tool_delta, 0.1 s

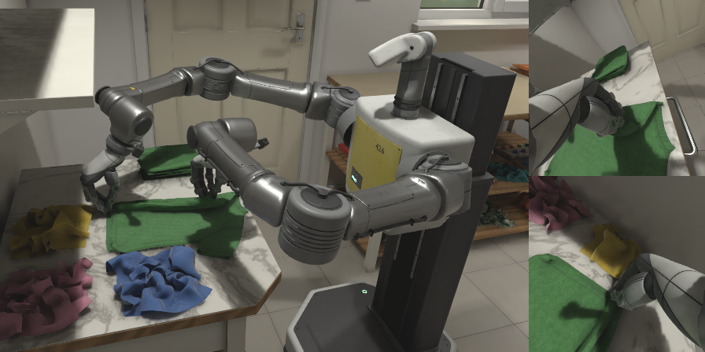R -351 630 951, 14 99 5, -94 15 -31, 0, tips 19 52 131, 19 61 136, 6 55 133, -11 53 131. L -102 611 998, 0 100 0, 67 0 -74, 0, tips 18 -47 132, 26 -61 135, 7 -61 135, -11 -56 132. Base. Camera 1457, 2 49 87, 100 -5 0

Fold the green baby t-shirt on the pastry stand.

Rt502520489i502478491m500496498 L505491486500500500500t503475487i496518492m499509496r500499500 B500500500
